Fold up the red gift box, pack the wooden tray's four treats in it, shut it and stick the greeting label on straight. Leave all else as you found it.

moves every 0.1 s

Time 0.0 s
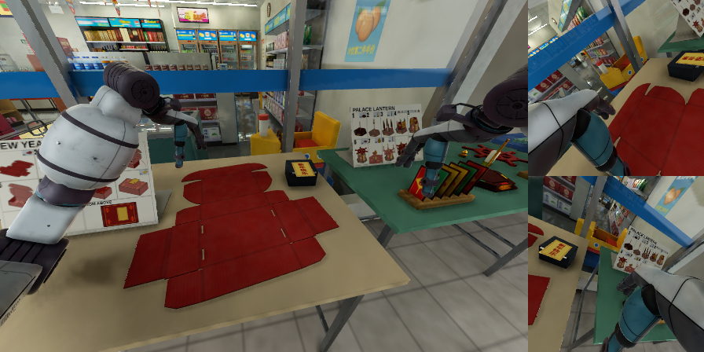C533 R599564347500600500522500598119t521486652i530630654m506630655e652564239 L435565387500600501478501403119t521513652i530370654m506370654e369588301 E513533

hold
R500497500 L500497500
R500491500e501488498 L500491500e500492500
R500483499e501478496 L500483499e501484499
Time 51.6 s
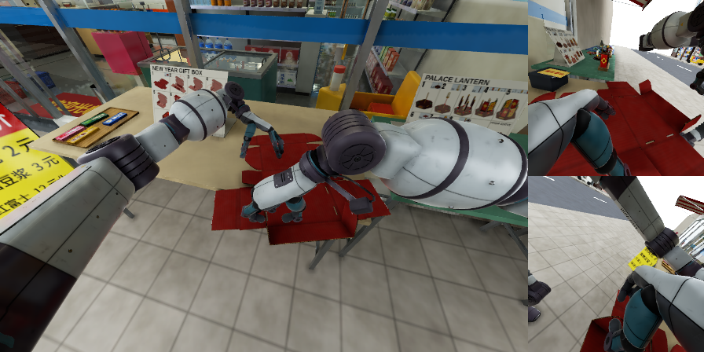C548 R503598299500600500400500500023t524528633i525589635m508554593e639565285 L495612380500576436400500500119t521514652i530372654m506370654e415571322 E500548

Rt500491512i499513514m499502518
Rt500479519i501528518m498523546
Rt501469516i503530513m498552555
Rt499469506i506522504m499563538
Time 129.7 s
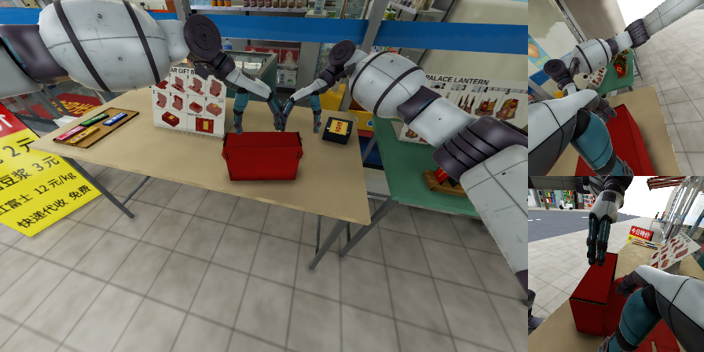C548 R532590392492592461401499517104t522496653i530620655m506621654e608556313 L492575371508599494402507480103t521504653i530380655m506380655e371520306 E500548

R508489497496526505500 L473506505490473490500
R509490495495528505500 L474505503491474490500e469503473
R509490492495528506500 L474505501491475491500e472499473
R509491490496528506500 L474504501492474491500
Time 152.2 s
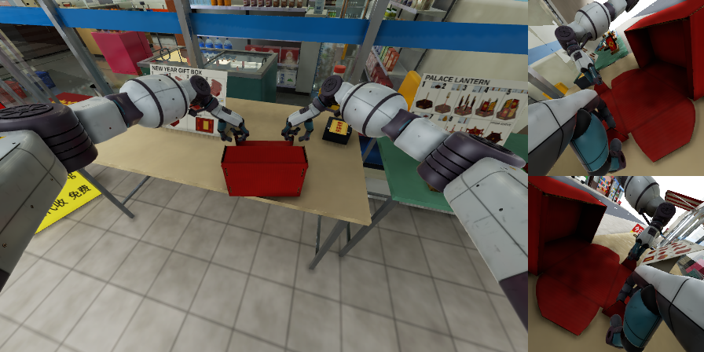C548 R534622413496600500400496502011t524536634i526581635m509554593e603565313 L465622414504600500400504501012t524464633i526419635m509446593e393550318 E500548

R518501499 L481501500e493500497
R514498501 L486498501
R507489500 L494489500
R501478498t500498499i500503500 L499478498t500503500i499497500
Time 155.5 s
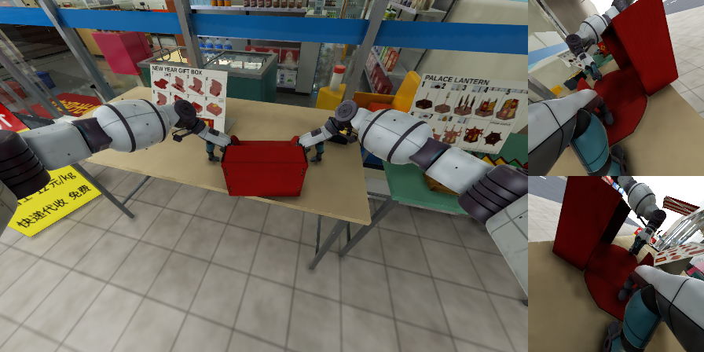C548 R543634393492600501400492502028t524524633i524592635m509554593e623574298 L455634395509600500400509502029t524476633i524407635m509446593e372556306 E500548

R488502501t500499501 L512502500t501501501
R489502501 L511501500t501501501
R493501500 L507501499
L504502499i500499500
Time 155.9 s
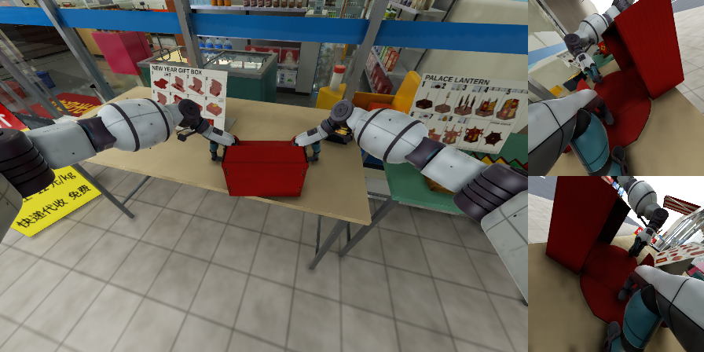C548 R539634393492600501400492502031t524522634i524592635m509554593e621574299 L459633395509600500400509502031t524478634i524408635m509446593e374556306 E500548

R497502500
Rt500502499 Lt500498500
hold
Lt500497499
Rt500503499
R496502500 L504502500
R495501499t500503498 L505501499
R495498499499499504500e500499500 L505499499500500497500t500497498
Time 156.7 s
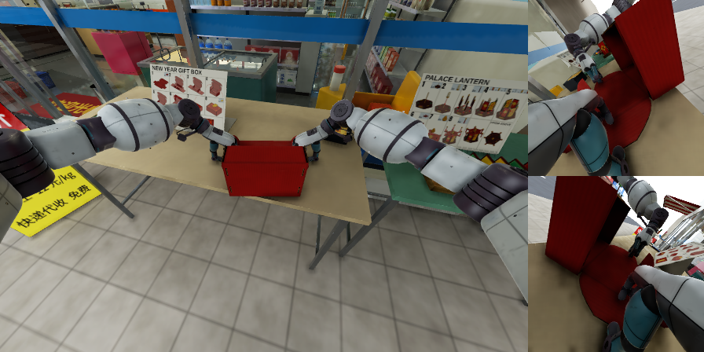C548 R539634393492600501400492502031t524522634i524592635m509554593e621574299 L459633395509600500400509502031t525478634i524407635m509446593e374556306 E500548

R496495500500499507500t500504498 L505495499500500493500t499496498
R496491500500500511500 L504491500500500489500
R496488499500500513500t499505497 L504489500500500487500t499495497
R495485499500500514500 L505487499500501486500e496512493
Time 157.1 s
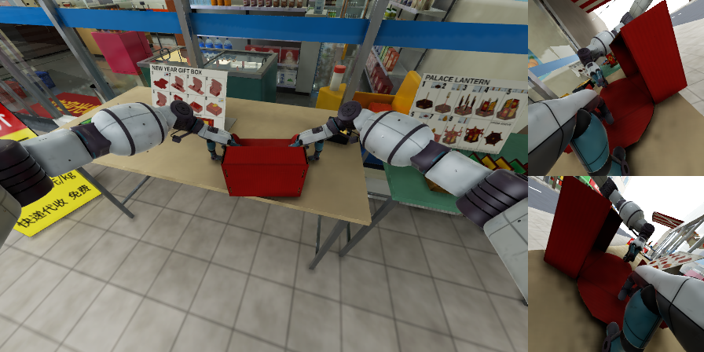C548 R539631393479598501402479502032t525521635i524592635m509554593e623576296 L459630395522598500402522501032t525479635i524407635m509446593e371560303 E500548

R492484500500500514500t498506496 L508485499499501486500t498494496e498510495
R488483500500499512500 L512483499499500488500t498494495e500507498
R483482499500499508500t498508495 L517482499500501492500t498492495
R476480499 L524481498500501495500t498491494
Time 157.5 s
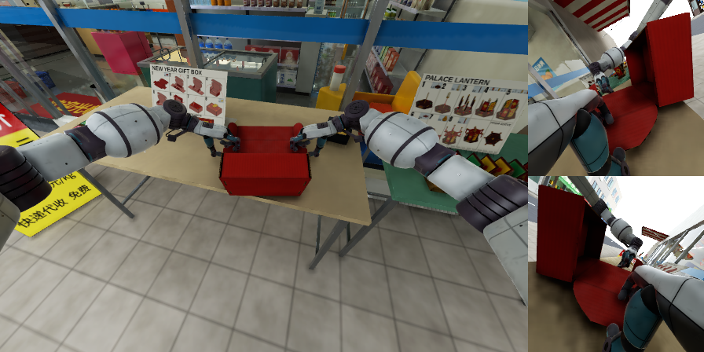C548 R538623393464593501407464502033t524519636i525591634m509554593e624578294 L461622395537593500407537502033t525481636i525409633m509446593e369562301 E500548

R473483499t500510494 L527484497
R465485499t499512492 L535486498t499488492i499497503
R458488498t498510495i499503504 L542489498t497490496i499497505
R453496498t498514495i499504505m500500499e485500513 L547496497t497487496i498495506e516496514
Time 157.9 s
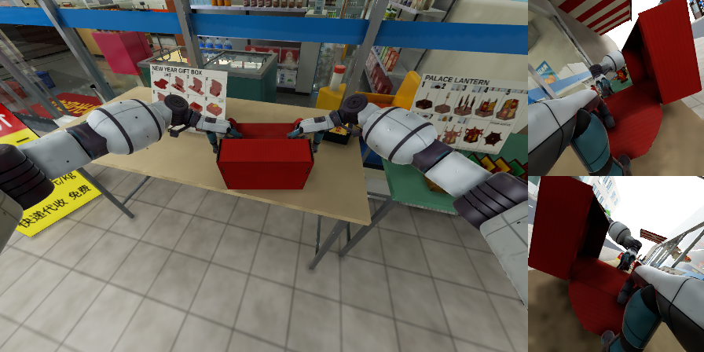C548 R532617394462592501408462502038t526506642i528576626m509554593e622578296 L466617395540592500408540502039t527494642i528424626m509446593e370562302 E500548

R502501500500500500500t497522493i498506507m500499496e501500500 L499501500500500500500t497480493i498493507m500500497
Rt498531490i497508510 Lt499469490i498492509m500501496
Rt500525491i499502504m500500496 Lt500471490i499501504
Rt502518492i500497501m500500496 Lt501482494i500504500m500500496
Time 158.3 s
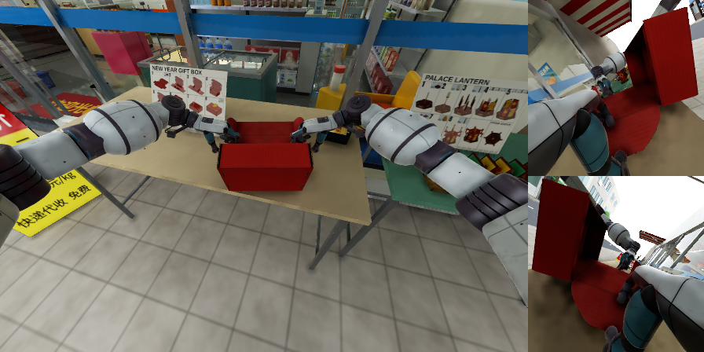C548 R536617394461592502408461502030t524517639i526581632m509554588e623578295 L463617396540591500409540502032t524484639i526417632m509446589e369562301 E500548

Rm500500496 Lm500500496
Rt501516492i500500501m500500496 Lt501483494i500500501m500500496
Rt501514493i500502502m500500496 Lt501484494m500500496
Rt501511494i499504503m500500496 Lt501486495i499496503m500500496
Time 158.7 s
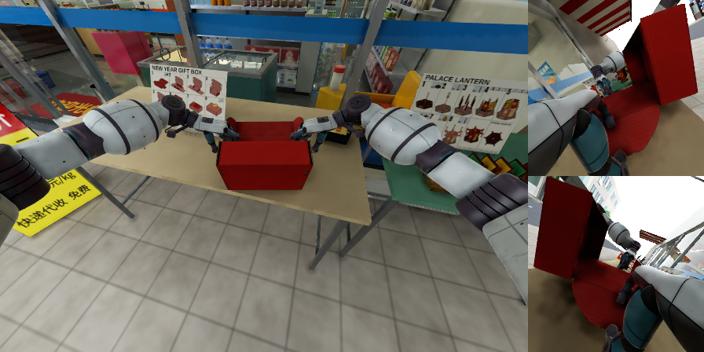C548 R536618394462592502408462502028t524519638i527580631m509554583e623578295 L462617396540592500408540502031t524484639i527420631m509446584e369562301 E500548

R490501500i499504503m500500499 L509501500m500500498
R490506501t500509494i498506503m500500504 L510505501t500488495i498494504m500500504
R489510503t500507495i498509504m500500508 L510509502t500490495i498491504m500500508
R490513504t500507496m500500509 L510513504m500500508
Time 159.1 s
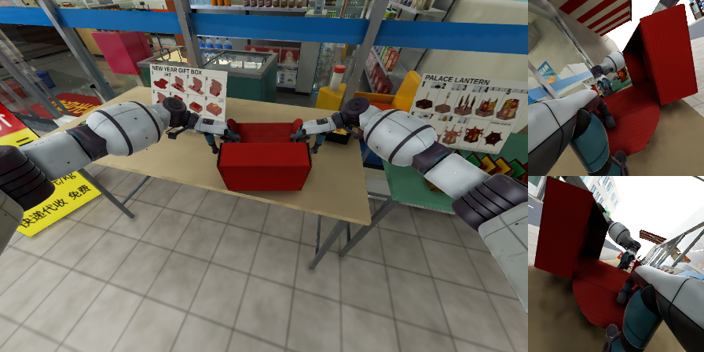C548 R536621395461592502408461502028t524519638i526581631m509554588e622579295 L462620397540592500408540502031t524484639i526419631m509446588e370563302 E500548

R490514505t500508495i498511505m500501507 L510515504t501489494i498489505m500499506
R491514504t500509494i498513505 L510515503t501487493i498487506
R491512503t500510493i497515506 L510512503t501486491i498486506
R491510500t500511492i497516506 L509510501t500486490i497485506
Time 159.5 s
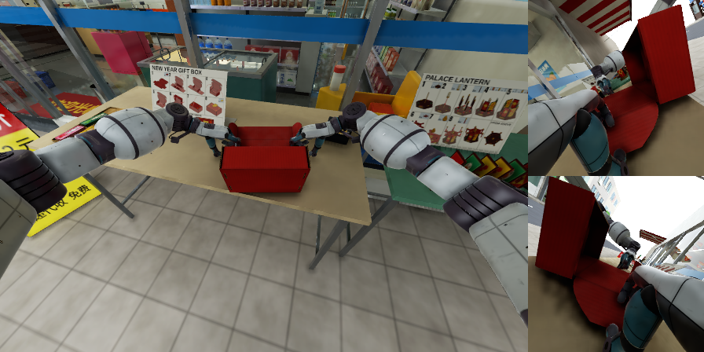C548 R537626397461592502408461502028t524520637i526583632m509554593e619581296 L461626399540592500408540502030t524481638i526415632m509445593e373566303 E500548

R491508499t500512491i497516506 L508508499t500485489i497485506
R492505499t500512491i497517507 L508505498t500493497i499497504
R494501499t501509492i497519506 L507501498t500494497i499498503
R496499499t501507492i497519505 L505499499t500496498i499497503
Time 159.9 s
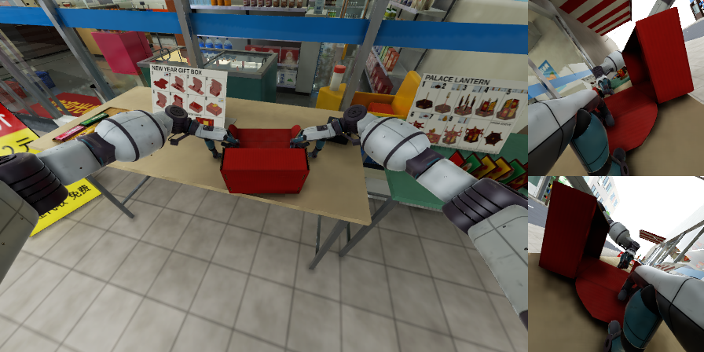C548 R538628397461592502408461502030t524525633i524596636m509555593e619583296 L460628398540591500409540502030t524480637i525414633m509445593e373568302 E500548

R500497499t501506493 L500498499t500496497i499494502
R503495499t500504494e504492500 L496495500t500497496
R505491499i500501501 L494490500t500497497i499494501
R505486500t499498504i501490501m500500499 L494486500t500497497
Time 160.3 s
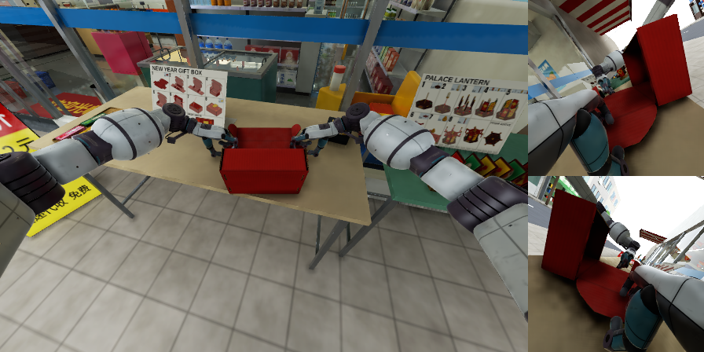C548 R540626397462592502408462502029t525530627i523605638m509555593e621581295 L458625399540592500408540502030t524477633i524407635m509445593e372567302 E500548

R504488500t499498506i502485499m500500497 L496488499i500499500
Rt501494505i502490497m500499500 L498494500t500500499
R501499500t500496502i501496497m500500501 Lt500501501
hold
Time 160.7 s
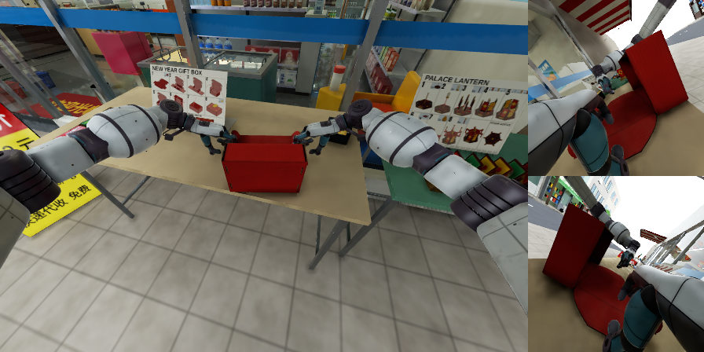C548 R541623397462593502407462502028t525524633i525592636m509554593e622579295 L457623399539592500408539502030t524476633i524407635m509445593e371565302 E500548

hold
hold
R500499500
R500498499 L500499499
hold
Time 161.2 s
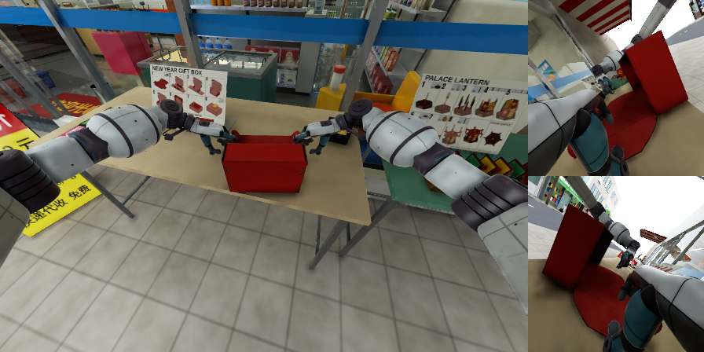C548 R541623397462593501407462502029t524524633i525592635m509554593e622579295 L457623398539592500408539502030t524476633i524407635m509445593e371565302 E500548

L500499499
hold
hold
R501504501500500494500 L515495500500500507500e504486508
R501507501500500489500 L530492500500500513500e511475517
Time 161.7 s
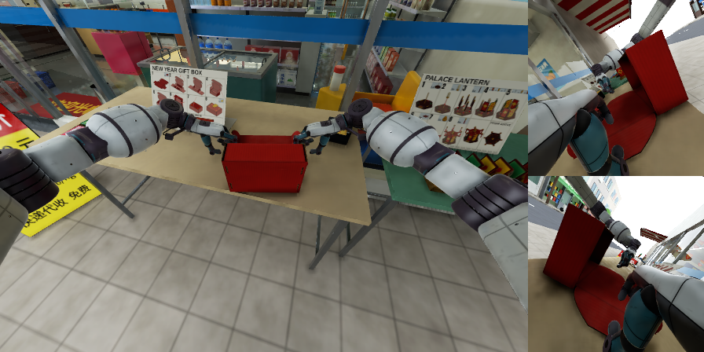C548 R542624396466594501406466502029t524524633i525592635m509554593e622578296 L459622398536593500407536501030t524476633i524407635m509445593e372563302 E500548

R502507501500500487500 L539493501500501516500e519473521
R503509501499501487500 L538501501500501517500e524477522
R502508502499501486500 L537504502501501516500e528477524
R501508501499500487500 L535508502501501515500
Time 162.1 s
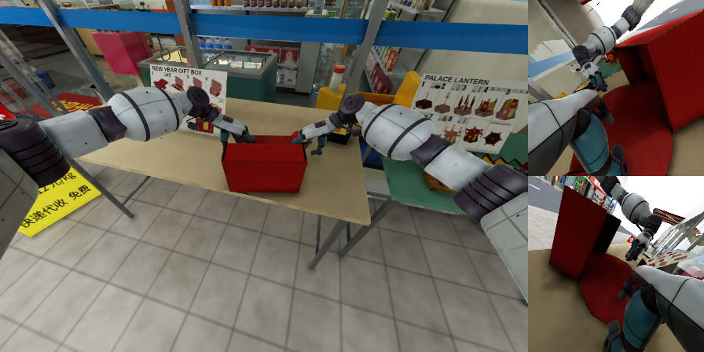C548 R543628397484599500401484503029t524524633i525592635m509554593e621573299 L474622398513599499401513503030t524476633i524407635m509445593e381553312 E500548

R501504501500500492500 L530517502500500512500
L523525501500500508500
R500500500 L513524501
L504519500501500501500
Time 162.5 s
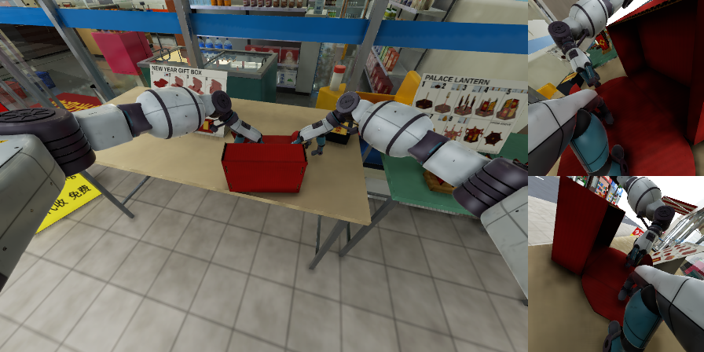C548 R544629397491600500400491503029t524524633i525592635m509554593e620571300 L484631399500600499400500503030t524476633i524407635m509445593e391553318 E500548

L500516500e502507499
L499514499e502505500
L499512500i500500501e501503500
hold
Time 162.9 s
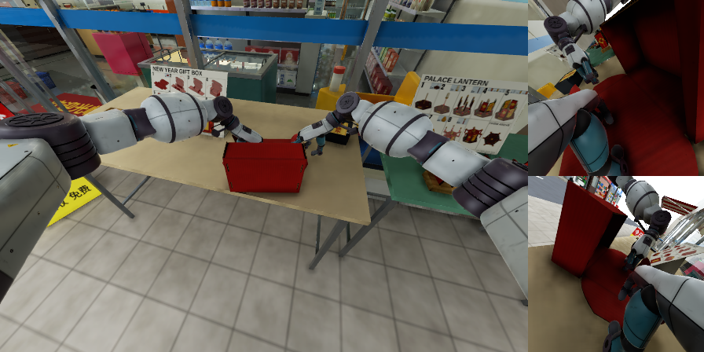C548 R544629397491600500400491503029t524524633i525592635m509554593e620572301 L484634400500600500400500503029t524476633i525407633m509445593e393554319 E500548

Li499500503
hold
hold
hold
R500502502 Li499499504
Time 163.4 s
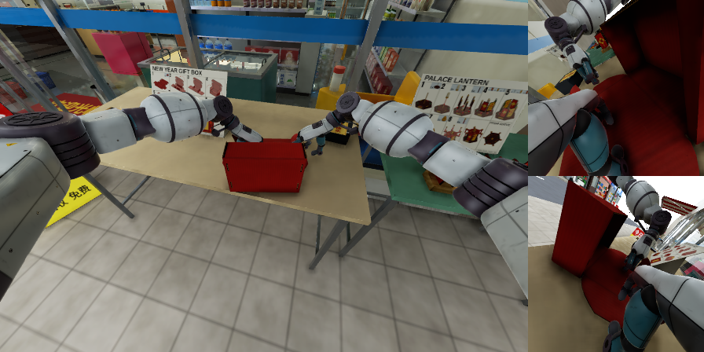C548 R544628397491600500400491503029t524524633i525592635m509554593e620572301 L484634400501600500400501503029t524476633i525409634m509445593e392554319 E500548

R499503503 Lt500500501i499498504
hold
Li499497504
hold
Li499496504
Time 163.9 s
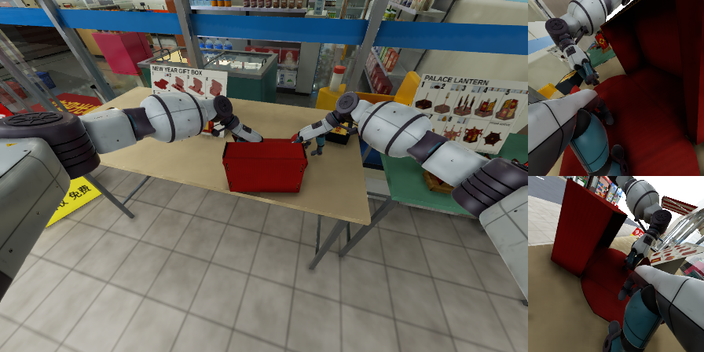C548 R543629398491600500400491503029t524524633i525592635m509554593e620572301 L485634400501600500400501503029t524476633i525409634m509445593e392554319 E500548

R500505502
R500515502
R500521502 Li499495504
R500518502 Lt501501501
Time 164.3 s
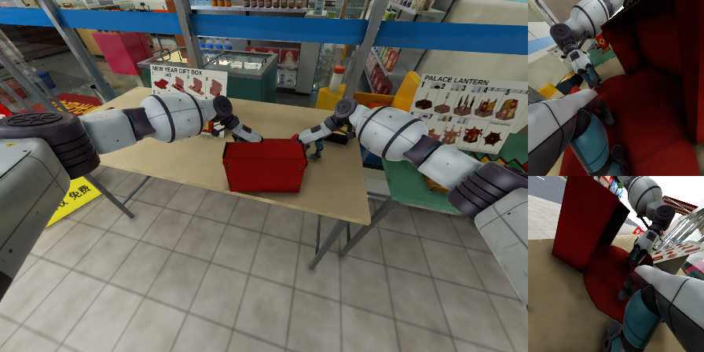C548 R543634398491600500400491503029t524524633i525592635m509554593e619574301 L484634400501600500400501503029t524476633i525409634m509445593e392554318 E500548

R500512502e498501501
hold
Li499494504
hold
Li498494504
R499507502t499499501
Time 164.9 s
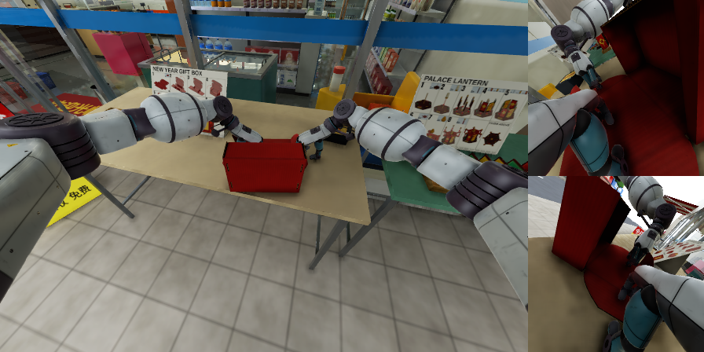C548 R543635398491600501400491503029t525524633i525592635m509554593e619574301 L484634400501600500400501503029t524476633i525408635m509445593e393555319 E500548

R495505502 Li498493504
R491504502
R488504502
R489504501i499501500
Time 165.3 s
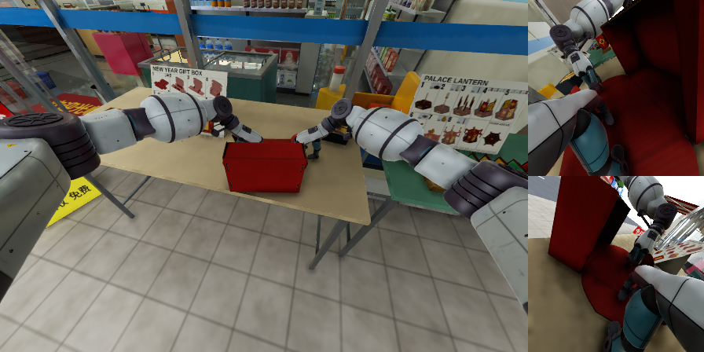C548 R540635398492600500400492503029t524523633i525592635m509554593e617574302 L484634400501600500400501503029t524476633i525408635m509445593e392554319 E500548

R493504501 Li498493504
Lt500502500i498492504
Rt500502500
Rt501502500
hold
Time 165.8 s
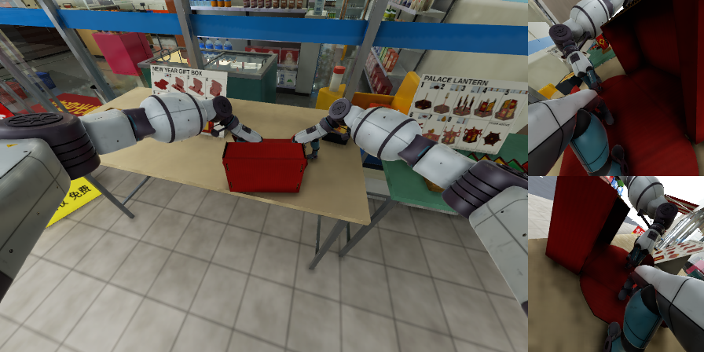C548 R539635398492600501400492503031t524523634i524593635m509555593e617574302 L484634400502600500400502503030t524477633i525408635m509445593e392555319 E500548

hold
R496501501500499504500t501502499
R496496501500499507500 Li498491505
R496493501500500510500t501503499
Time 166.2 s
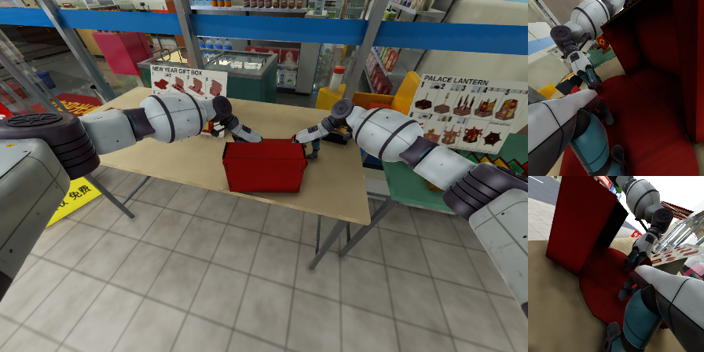C548 R539633398486599501401486502031t524522635i524593635m509555593e617575301 L484634400502600500400502503030t524477633i525408635m509445593e392555318 E500548

R496490501500500513500t501504498
R496487501500500515500
R494486501499500514500t500505497e502508495 Lt500500501i498490505
R490485501499500511500t500505497e501503498
